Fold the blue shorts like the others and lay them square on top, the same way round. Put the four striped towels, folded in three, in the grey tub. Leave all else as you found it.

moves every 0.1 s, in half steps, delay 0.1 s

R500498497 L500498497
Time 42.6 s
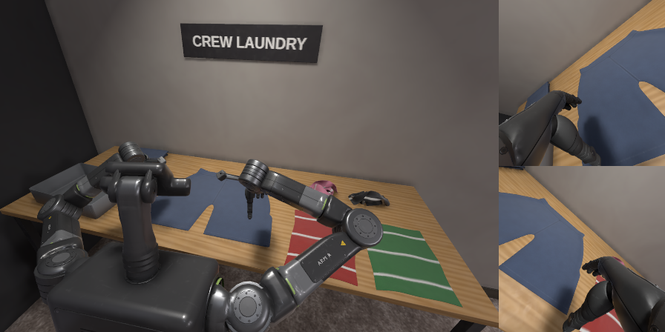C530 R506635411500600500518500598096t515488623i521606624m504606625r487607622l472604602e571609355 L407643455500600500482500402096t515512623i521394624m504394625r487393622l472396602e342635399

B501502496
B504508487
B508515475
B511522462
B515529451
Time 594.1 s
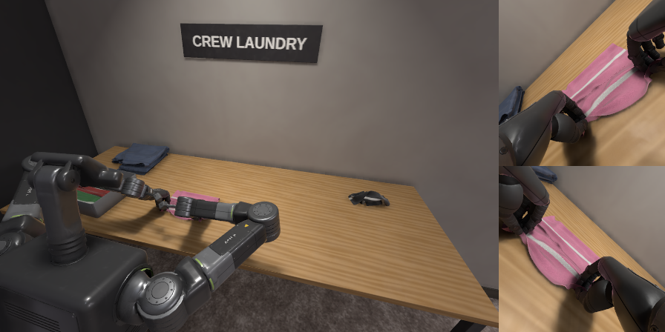C530 R447681442502599515514485598001t517543621i521559625m504560624r487557622l472559609e514624378 L405680456502600504459505409000t517452621i517439626m504448624r487450622l473448609e318609423

R500500500t499495502i500499500r500498500
R499500502503500500500t499495502l500498500
R499500502504500501500t499499501i500498500m500499500r500499500
R502502501506500500500t500504499i500496499m500498500
R502502501506500500500t501512495i500492497m500496498r500499500
R500502503506500500500t502517493i499489496m500494498l500499500
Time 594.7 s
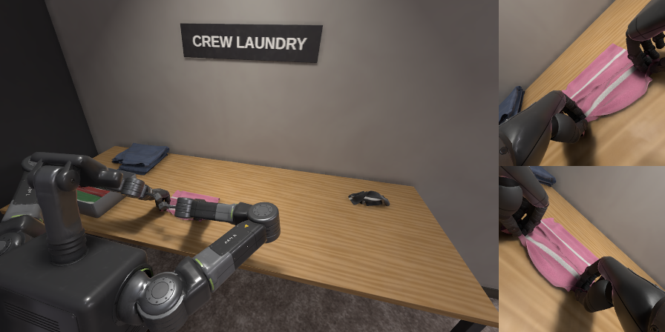C530 R447680443503598518514482597002t516541622i521556625m504559625r487555622l472557609e514624378 L405680456502600504459505409000t517452621i517439626m504448624r487450622l473448609e318609423

R500502503506500500500t503523489i499486494m500492497r500499500
R500500500504500498500t503525487i499485493
R500500500504500498500t503526487i499483493m500492497r500499500l500499500
Rr500498500
Rl500499500
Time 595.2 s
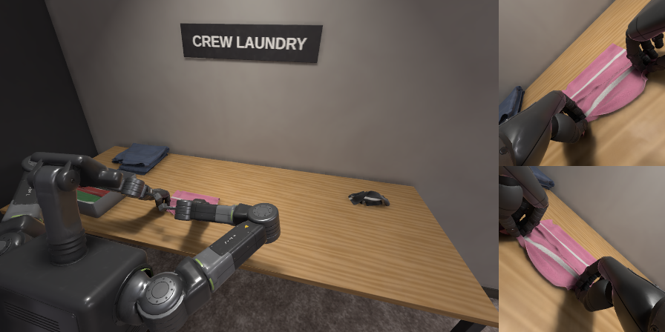C530 R447680444503597522514478596000t516543622i521557625m504558625r487554622l472556609e514625378 L405680456502600504459505409000t517452621i517439626m504448624r487450622l473448609e318609423

Rt503526486i499482492m501490496r500498500l500498500
Ri499481492
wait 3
R501498498497498500500t503527486 L498500499
R503496500493498502500 L500498500
R506492502489498501500 L502494501
R506486505486498501500m500490496 L502490504500502500500
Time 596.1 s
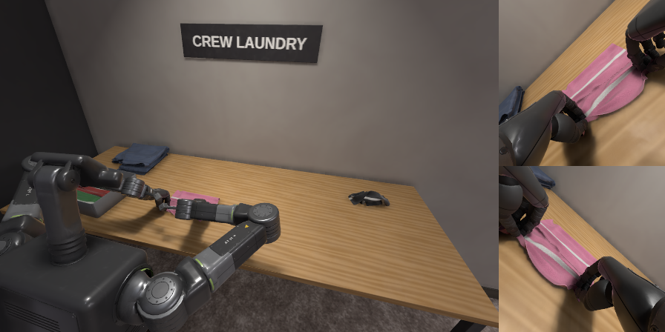C530 R447680444503598520513480597000t516543622i520557625m505558625r487552622l472553609e515625378 L405680456502600504459505409000t517452621i517439626m504448624r487450622l473448609e318609423

R508482507483498501500r500499500 L503484505500504500500
R506480508482498503500e497474500 L502480507
R505480510482498503500i499480492 L503480505499502502500
R505480510485498502500l500499500 L503482508497502503500
R505480510487500502500 L505482510495500503500
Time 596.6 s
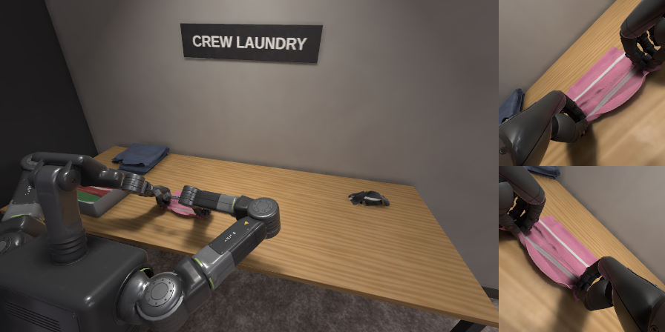C530 R449677446501600505512495599000t515543622i519557625m504557625r487551622l472553609e514619378 L406677458502600503457504410000t517452621i517439626m504448624r487450622l473448609e318607423

R504480511487500502500t505527486m500491496 L504482511492500503500
R504482511490500502500t505528485r500499500 L504482511490500505500
R503486508493500502500 L503486508490500505500
R502490504496500499500i503480491l501499500 L503488505492500503500e511488502
R502492504m501491496 L502490504
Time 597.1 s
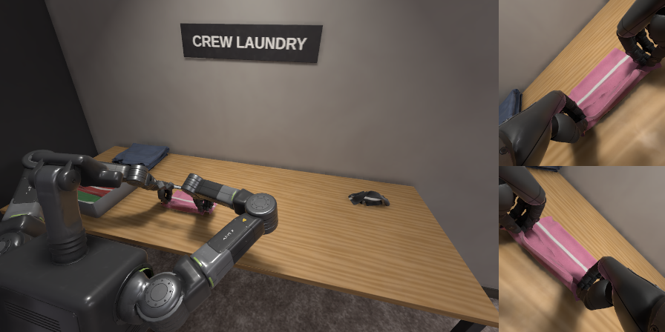C530 R450673448499600495511505599000t515545622i516556625m503555625r487550622l472552609e512617379 L407673461498600496457496410000t517452621i517439626m504448624r487450622l473448609e321605423

R502494501498500499500i500479491 L502494501499500502500
Ri492482492m501491496r500499500l500499500
L500498497
Ri498479491
Rt504525486
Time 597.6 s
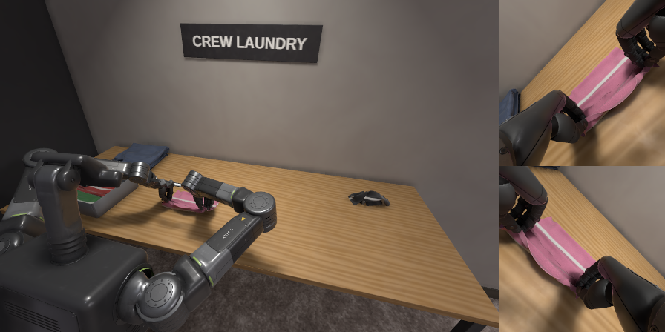C530 R450672449500600493511507599000t516547621i520557626m503553624r487549622l473551609e511616380 L407672461497600494457493410000t517452621i517439626m504448624r487450622l473448609e322603423

hold
Rm501492496
Rr500499500
R500496500i492481491 L500496500
R500492503499500502500 L502492504497500500500
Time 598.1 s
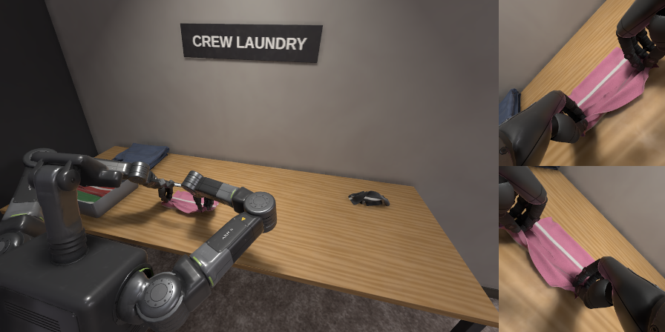C530 R450672449500600493511507599000t518547621i528555626m503553625r487549622l473551609e511616380 L407672461497600494457493410000t517452621i517439626m504448624r487450622l473448609e322603423

R502486507t502525486i493480491 L503486508
R505480515496500502500t503525486 L505480515496500502500
R507476522492500501500 L506476521495502503500
R508476528490498499500 L509476526492502503500
R508482531489498501500 L511482530490500505500
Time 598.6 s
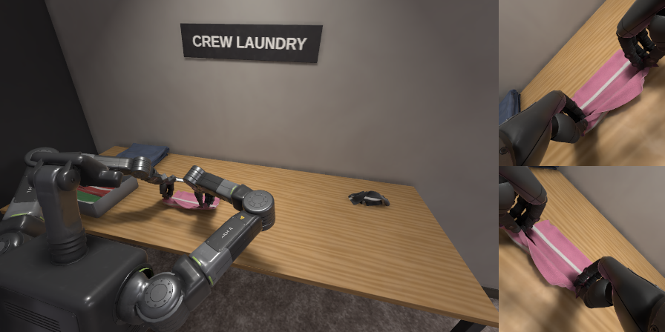C530 R451668452499599490511511599000t517548621i525556626m503554625r487548622l473551609e510615381 L408668465496599491457490411000t517452621i517439626m504448624r487450622l473448609e324603424

R511490533487500502500 L511490536489500506500
R511500536487500502500 L511498536486500507500
R511510536486500501500 L511510536485500508500
R511518536483500501500 L511518536486500507500
R509522535483500501500l500499500 L511524533486500507500e553520515
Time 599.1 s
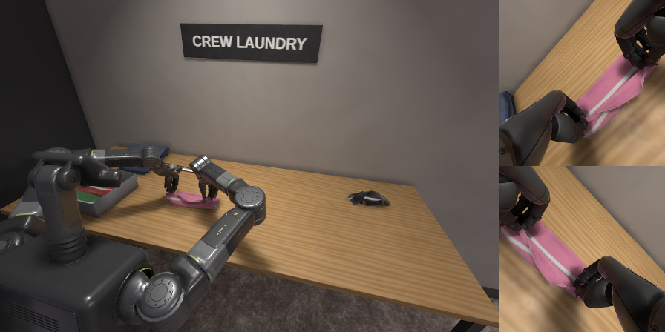C530 R454667461498597478510522597000t518548621i525556626m503554625r487548622l473551609e503615386 L410667474490597479457477413000t517452621i517440626m504448624r487450622l473448609e334605427

R508526533486500501500 L509526532486500507500
R509526532489500501500 L509526532489500506500
R509528529489500501500 L509526529490500505500
R507520525 L507520525495500503500
R507512519 L506514521
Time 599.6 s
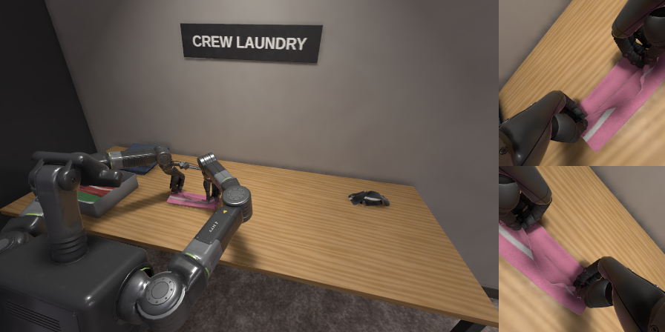C530 R456674470496593465510536593000t518549621i525556626m503553625r487548622l472550609e492620393 L413674482485593468459464416000t517452621i517440626m504448624r487450622l473448609e347611430

R507506514504500498500 L504506514504500498500
R505502510506500500500 L504500511507500498500
hold
R502498501503502500500
hold
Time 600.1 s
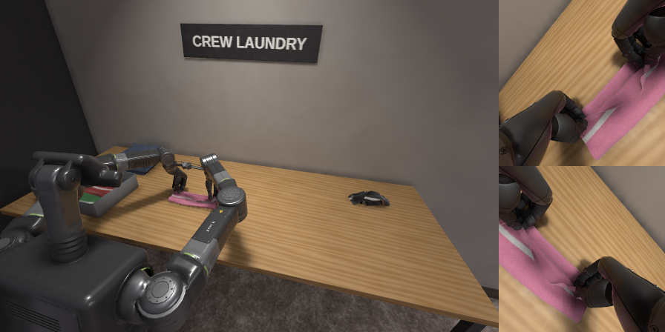C530 R457676474496594466509535593000t518549621i525556626m503553625r487548622l472550609e489622395 L414676487485594470459466416000t517452621i517440626m504448624r487450622l473448609e350614431

R500498497
hold
hold
R500496497503500500500 L500498497503500497500
R501496498506500500500t501521489i494481492m501493497r500501500l500501500 L498498499505498497500t502480490i503521492m501505497r500499500l500499500
R501498498508500499500t499509496i495488495m501496498r500503500l500504500 L498496499508498497500t500493497i503515495m500501499r500497500l499497500
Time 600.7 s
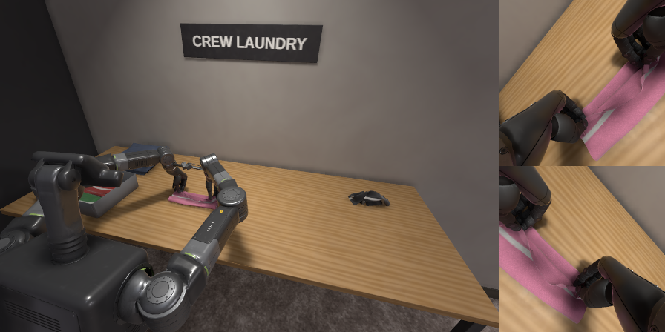C530 R457676474496594467510533594000t518549621i525556626m503553625r487548622l472550609e489622395 L414677487486595471458467415000t517452621i517440626m504448624r487450622l473448609e349614431

R503498500511502499500t499491502i498499498m501503500r500506499l500509500 L499496502510498495500t498508503i503505499m500495501r500493500l500495500
R503498500513502498500t500489503i502500499r500507500l500507500 L497498503512498495500t496511503i501504499m500496501r500495500l500495500
R503498500515502498500t499484503i500501498m501507500r500508500l500507500 L500498503514498493500t496516503i501500499m500491502r500492500l500494500
R503498503515500498500t499488502m500503500l500504500 L500498503514500493500t498510502i501499500m500497501r500497500
R503498503515500498500t500492501i500505500m500506501r500507500l500507500 L500498503514500493500t500507500i500495500m500495500r500494500l500493500
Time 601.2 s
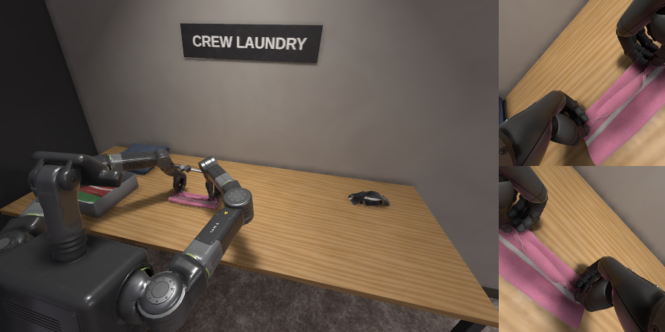C530 R458677475497598478512522597008t515536624i521558625m504559625r487557622l472559609e494621392 L414677488491598480459478412009t515465624i521442625m504441625r487442622l472441609e345613430

R502498504517500499500t500499500i500502501m500501501r500503500l500503500 L499498504514500493500t501500500i500498500m500499500r500498500l500497500e487490497
R502498504517500499500t500497500i500505501m500505501r500506500l500506500 L500498506517500493500t501503500i500495500m500495500r500494500l500494500
R503498505517500499500t500500499i500501500m500501500r500501500l500501500 L503498505517500493500t500501500i500498500m500498500r500499500l500498500
R503498505520500499500t500495500i500505500m500505500r500505500l500505500 L503500505518500492500t500505500i500495500m500494500r500495500l500494500
R503500508520500499500t500499500i500502500m500501500r500501500l500501500 L502500507518500492500t500501500i500499500m500499500r500499500l500499500
